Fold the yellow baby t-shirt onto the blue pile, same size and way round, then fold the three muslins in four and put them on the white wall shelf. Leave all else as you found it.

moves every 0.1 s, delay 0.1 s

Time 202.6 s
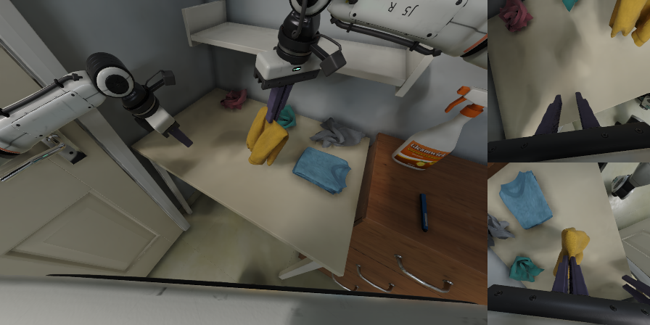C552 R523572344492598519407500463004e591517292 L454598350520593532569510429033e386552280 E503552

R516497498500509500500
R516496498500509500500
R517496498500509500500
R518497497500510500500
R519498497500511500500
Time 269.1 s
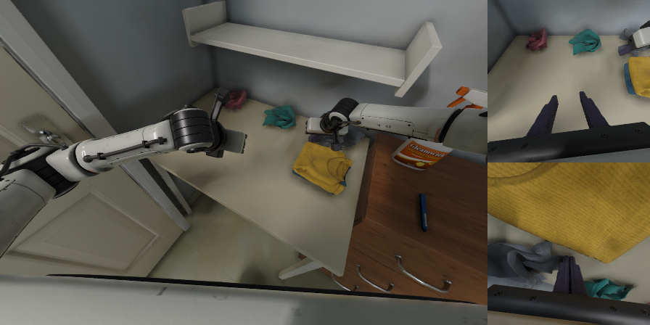C552 R578627382506586551401500512002e606540287 L495596345520574564595500470050e409564293 E503552

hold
R492496504501499500500
R484488506503497500500
R479483506504495500500
R478484503504495500500
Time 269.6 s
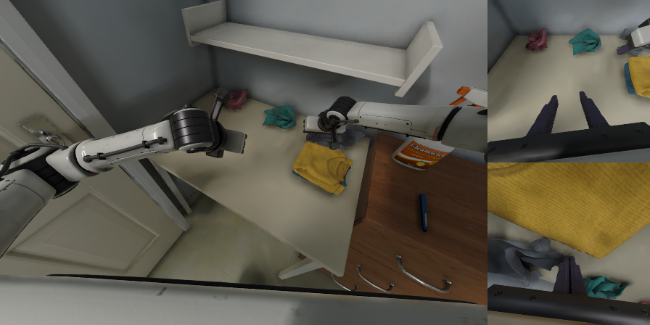C552 R575624383505585552401500510001e605539287 L495596345520574564595500470050e409564293 E503552

R475486502504495500500
R472487501504494500500
R470487500505493500500
R469485499505493500500
R469482497504493501500
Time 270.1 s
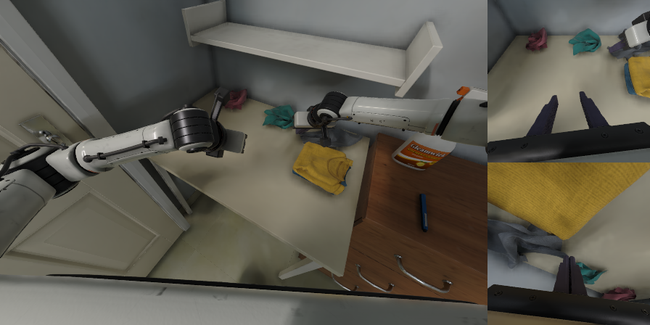C552 R560616384500580560400500499001e604537288 L495596345520574564595500470050e409564293 E503552

R469478496503493501500e496488502
R470474495503492500500
R469471494503491500500
R470467493504492501500
R472465492503492501500
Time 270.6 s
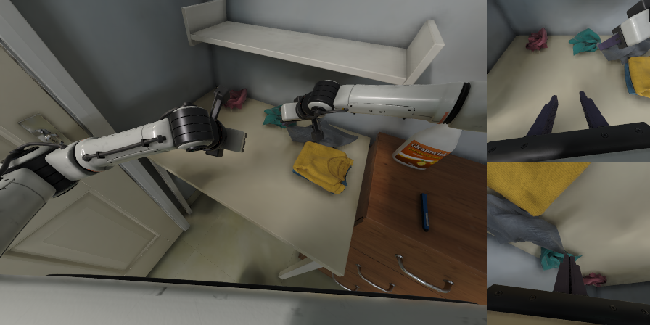C552 R543602382490576564401500484001e602530289 L495595345520574564595500470050e409564293 E503552

R476463490503491501500e502483497
R479462488503490501500e504481495
R482461487502490501500e506481493
R483460487502491501500
R483459487502491501500
